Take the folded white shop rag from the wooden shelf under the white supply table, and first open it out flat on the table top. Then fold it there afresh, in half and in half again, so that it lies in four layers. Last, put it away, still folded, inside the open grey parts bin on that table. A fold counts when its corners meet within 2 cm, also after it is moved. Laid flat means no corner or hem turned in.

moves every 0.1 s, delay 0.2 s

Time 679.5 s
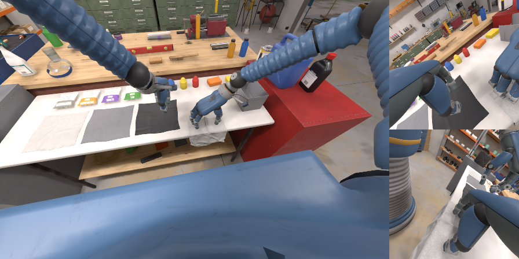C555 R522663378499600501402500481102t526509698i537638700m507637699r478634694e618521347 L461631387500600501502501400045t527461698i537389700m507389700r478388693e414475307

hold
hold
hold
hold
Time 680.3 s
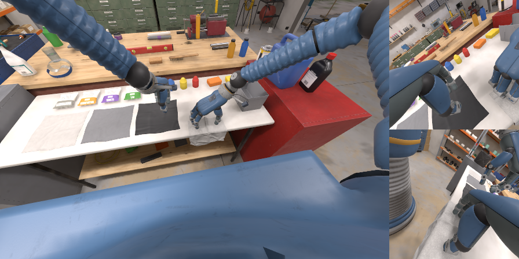C555 R522663378499600501402500481102t526509698i537638700m507637699r478634694e618521347 L461631387500600501502501400045t527461698i537389700m507389700r478388693e414475307

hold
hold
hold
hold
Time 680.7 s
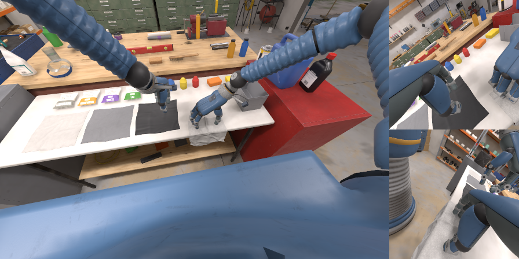C555 R522663378499600501402500481102t526509698i537638700m507637699r478634694e618521347 L461631387500600501502501400045t527461698i537389700m507389700r478388693e414475307

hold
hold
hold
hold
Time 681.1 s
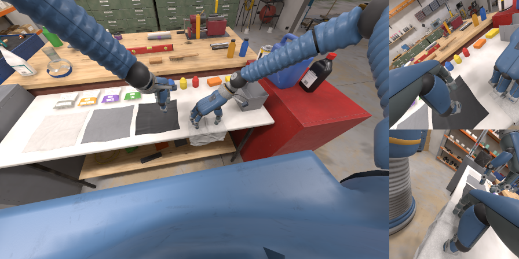C555 R522663378499600501402500481102t526509698i537638700m507637699r478634694e618521347 L461631387500600501502501400045t527461698i537389700m507389700r478388693e414475307

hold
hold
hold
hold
